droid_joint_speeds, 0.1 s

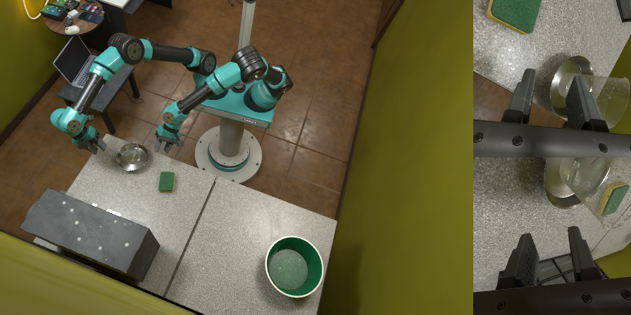R joints 19 37 67 13 77 -47, 652 -476 148, 6 53 -85, -43 78 45, 36. L joints -42 47 93 107 -27 131, 565 -222 129, 64 -25 -73, 34 -76 56, 37. Camera 1168 176 1408, -46 -4 -89, -25 96 8

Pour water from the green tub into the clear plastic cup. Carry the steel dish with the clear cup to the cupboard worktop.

[0.12, 0.10, 0.26, 0.14, -0.14, 0.24, 0.61, -0.16, 0.28, -0.08, -0.32, 0.13, 0.42, 0.60]
